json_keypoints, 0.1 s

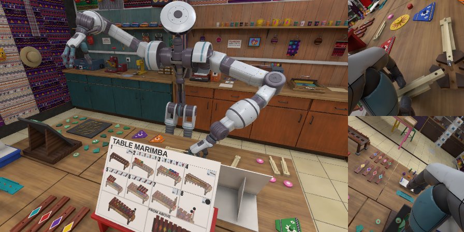R 558 -413 1378, 0 0 -100, 100 0 0, 119, tips 21 -14 152, 30 130 154, 6 130 155. L 487 305 822, 0 1 -100, -55 83 1, 11, tips 25 -36 133, 26 -79 135, 8 -55 79. Base. Camera 1330 492 1536, -84 -34 -43, -37 93 1
{"right": {"points": [557.5, -413.5, 1497.7, 488.4, -413.3, 1377.4, 627.4, -413.2, 1377.9], "thumb": [21.3, -13.6, 151.9], "index": [30.0, 129.6, 153.6], "middle": [5.7, 130.3, 154.5]}, "left": {"points": [486.6, 303.6, 941.9, 478.1, 317.4, 822.0, 495.0, 291.8, 821.8], "thumb": [24.7, -36.2, 132.8], "index": [26.0, -79.1, 135.5], "middle": [8.4, -55.4, 78.9]}, "base": [0.0, 0.0, 0.000]}

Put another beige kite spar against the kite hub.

{"right": {"points": [557.3, -413.2, 1497.9, 488.2, -413.0, 1377.6, 627.2, -412.9, 1378.1], "thumb": [21.2, -13.5, 151.9]}, "left": {"points": [485.5, 297.7, 936.3, 479.3, 306.6, 816.4, 491.3, 290.7, 816.2], "thumb": [24.6, -43.7, 130.7], "index": [27.1, -71.6, 132.3], "middle": [8.4, -55.5, 79.0]}}
